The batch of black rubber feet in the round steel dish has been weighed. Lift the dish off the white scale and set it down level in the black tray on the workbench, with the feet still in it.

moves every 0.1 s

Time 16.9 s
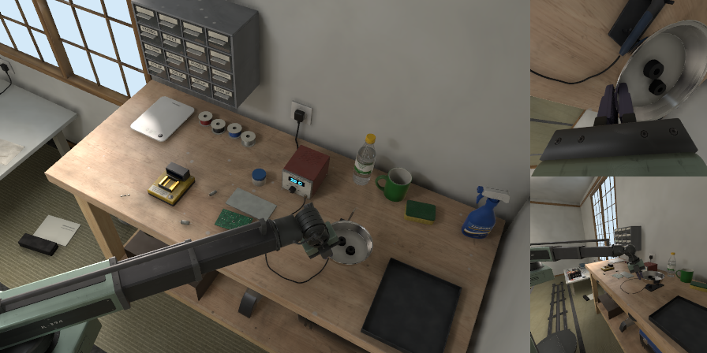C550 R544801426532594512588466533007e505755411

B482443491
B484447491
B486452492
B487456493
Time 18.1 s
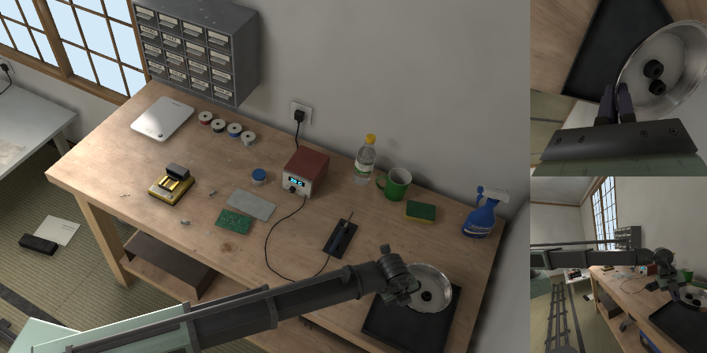C550 R588801393532594510590466529007e548755381

hold
hold
hold
hold
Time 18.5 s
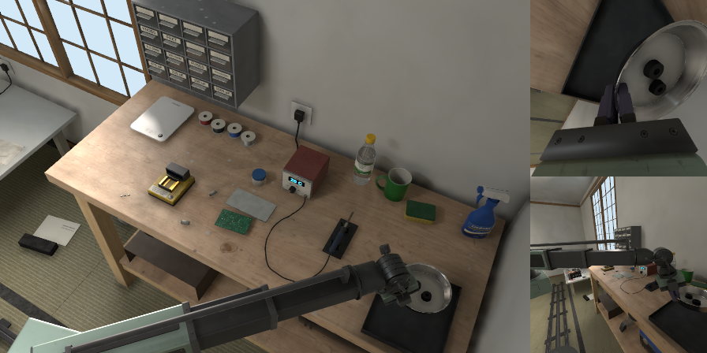C550 R588801393533594510589466529007e548755381

R500502500
R500508500e499509500
R500517500e500516500
R500524500e501521500
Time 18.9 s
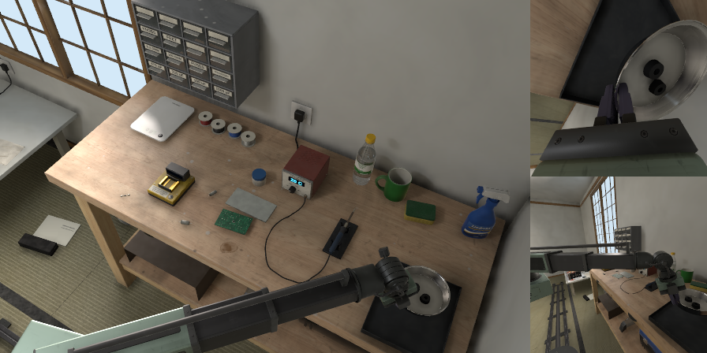C550 R588805393532594510590466529007e548759381

R500528500e502523501
R499527500e501522500
R499526500e500522500
R500526500e500522500
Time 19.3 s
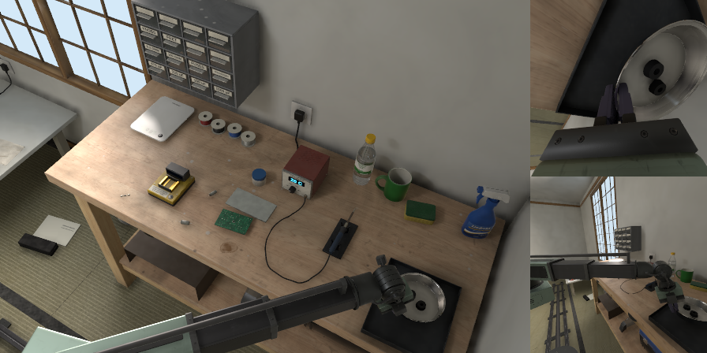C550 R588816393531594510590467529007e549769381

R500525500e500522500
R500520500e497522499
R500511500e498513499
hold
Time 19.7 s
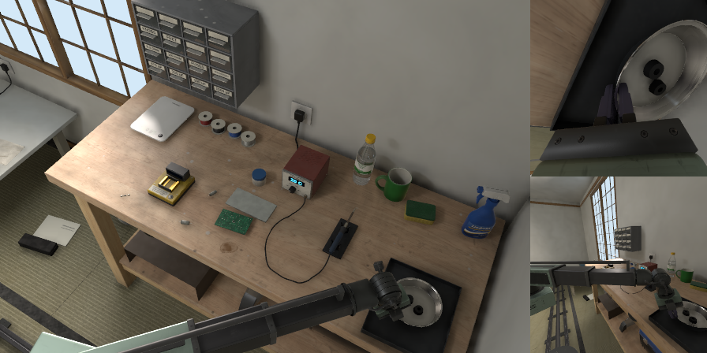C550 R588823393533594511589465529007e548777381

hold
hold
hold
R500500500500500500534
hold
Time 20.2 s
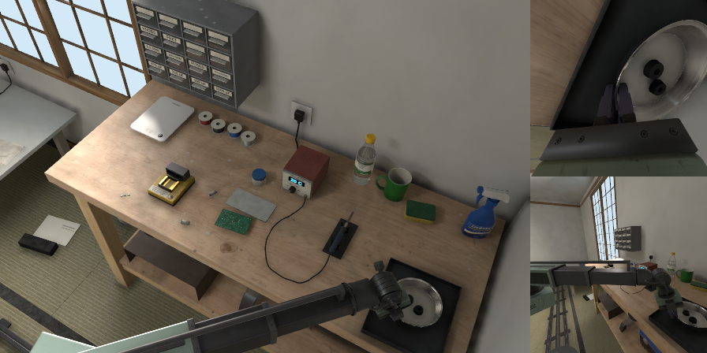C550 R588823393532594510590466529007e549777381

hold
hold
hold
hold
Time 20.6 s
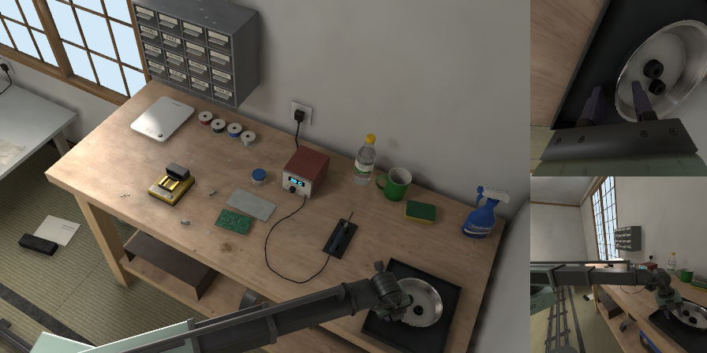C550 R588823393532594510590466529041e548777381

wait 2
R500499500
R500495500e499495500
R500487500e500487500
R500479500e499481499
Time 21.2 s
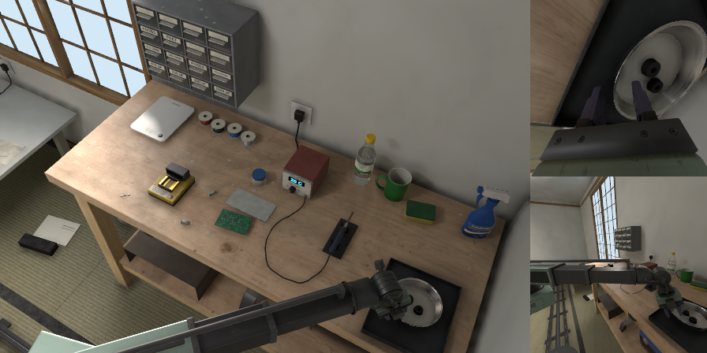C550 R588821393532594510590466529041e548774381

R500473500e497478499
R500471500e497478499
R500473500e498478499
R500472500e499478499
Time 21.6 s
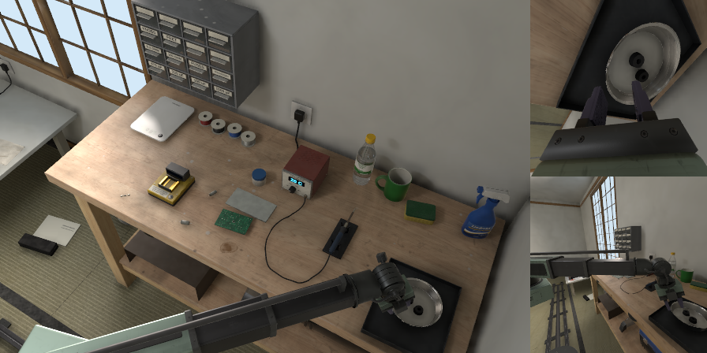C550 R588811393534594511589465529041e548764381

R500473500e499478500
R500476500e501478500
R500482500e502482501
hold
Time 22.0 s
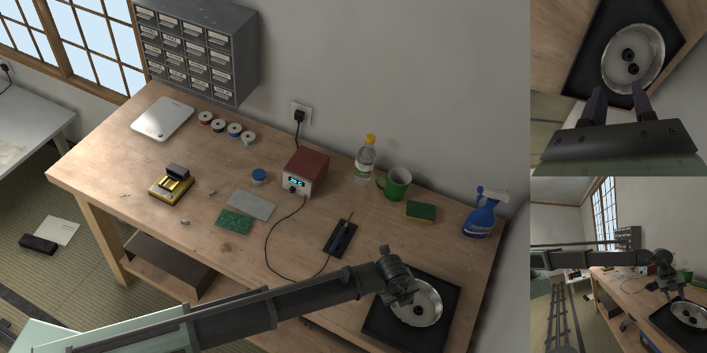C550 R588801393533594510589466529041e548755381

hold
hold
hold
hold
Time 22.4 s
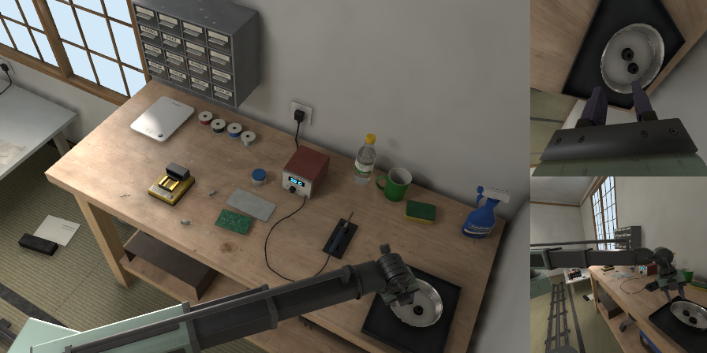C550 R588800393532594510590466529041e548755381

hold
hold
hold
hold
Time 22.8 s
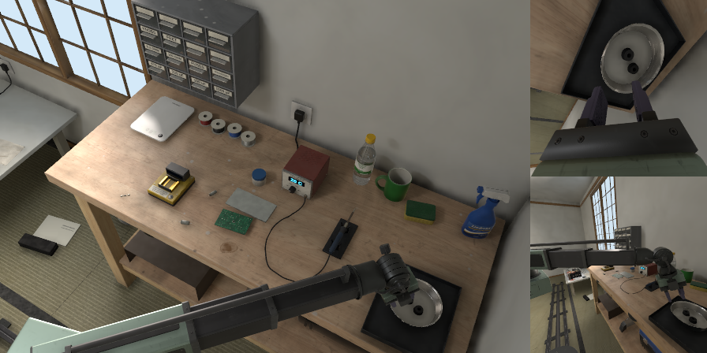C550 R588800393532594510590466529041e548755381

hold
hold
hold
hold
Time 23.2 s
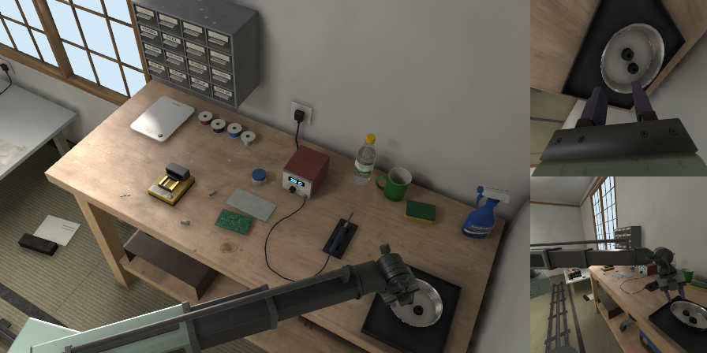C550 R588800393532594510590466529041e548755381

done
